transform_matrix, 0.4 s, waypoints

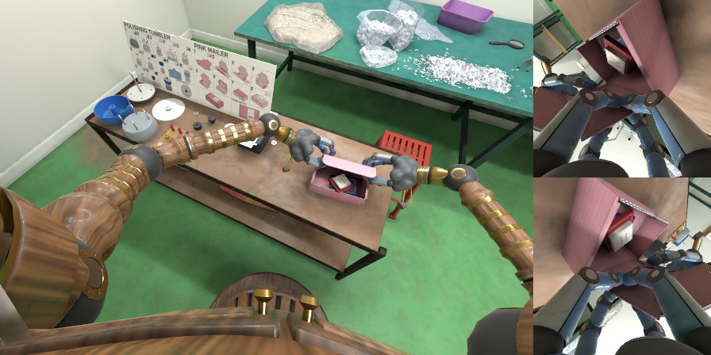R 636 -296 115, 37 74 -57, 34 46 82, 9, tips 0 -8 175, 10 2 173, -4 20 172, -19 1 175. L 668 -151 113, 1 -82 -57, -10 56 -82, 10, tips 0 9 176, 11 -1 174, -3 -20 171, -19 0 176. Base. Camera 103 8 857, 51 8 -85, 14 -99 0
right matrix: -0.864 0.342 0.370 0.636 0.497 0.460 0.735 -0.296 0.081 0.819 -0.568 0.115; gripper: 0.009; thumb: 0.000 -0.008 0.175; index: 0.010 0.002 0.173; middle: -0.004 0.020 0.172; ring: -0.019 0.001 0.175
left matrix: -0.995 -0.100 0.013 0.668 -0.067 0.564 -0.823 -0.151 0.076 -0.820 -0.567 0.113; gripper: 0.010; thumb: 0.000 0.009 0.176; index: 0.011 -0.001 0.174; middle: -0.003 -0.020 0.171; ring: -0.019 0.000 0.176
base: 0.000 0.000 0.000

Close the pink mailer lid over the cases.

right matrix: -0.860 0.154 0.487 0.626 0.475 0.591 0.652 -0.293 -0.187 0.792 -0.581 0.104; gripper: 0.000; thumb: -0.002 0.004 0.167; index: -0.001 0.000 0.167; middle: 0.004 0.014 0.169; ring: -0.012 -0.004 0.172
left matrix: -0.981 0.120 0.154 0.658 -0.053 0.599 -0.799 -0.150 -0.188 -0.792 -0.581 0.103; gripper: 0.000; thumb: -0.001 -0.003 0.168; index: -0.001 0.000 0.167; middle: 0.005 -0.016 0.169; ring: -0.012 0.004 0.172
